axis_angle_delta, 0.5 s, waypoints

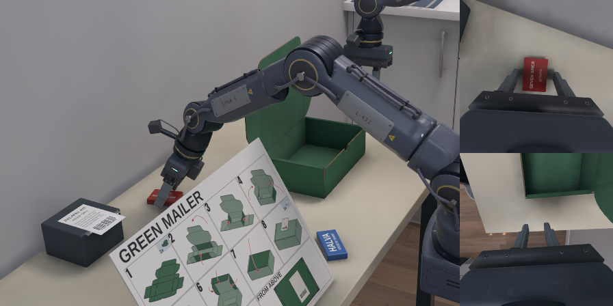R 483 -232 135, -3 13 -99, 99 12 -1, 31. L 731 252 19, 45 15 -88, 32 -95 0, 72. Base. Camera -305 1340 832, 55 -71 -44, -81 -59 -6

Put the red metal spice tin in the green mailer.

right position: 0.0 0.1 0.0
left position: 0.0 0.0 0.0; rotation: -0.11 0.46 0.88 1.0; gripper: 4.7
base: 0.0 0.0 0.0
